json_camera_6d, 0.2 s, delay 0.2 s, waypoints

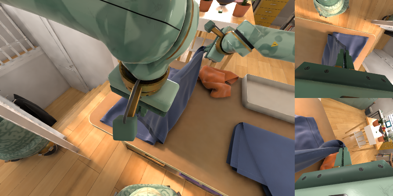R 270 -219 519, 3 -28 96, 44 -86 -26, 2. L -15 30 290, -8 50 86, -89 -43 17, 4. Base. Head 0 53. Camera 462, 0 -61 -80
{"right": {"position": [0.270, -0.219, 0.519], "rotation": [-0.900, -0.425, -0.098, 0.435, -0.861, -0.262], "gripper": 0.002}, "left": {"position": [-0.015, 0.030, 0.290], "rotation": [-0.456, 0.754, -0.472, -0.887, -0.429, 0.169], "gripper": 0.004}, "base": [0.000, 0.000, 0.000], "head": [0.001, 0.919]}

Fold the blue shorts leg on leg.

{"right": {"position": [0.254, -0.229, 0.531], "rotation": [-0.899, -0.428, -0.094, 0.437, -0.859, -0.268], "gripper": 0.003}, "left": {"position": [-0.030, 0.029, 0.300], "rotation": [-0.455, 0.754, -0.474, -0.887, -0.430, 0.169], "gripper": 0.006}, "base": [0.000, 0.000, 0.000], "head": [0.001, 0.918]}
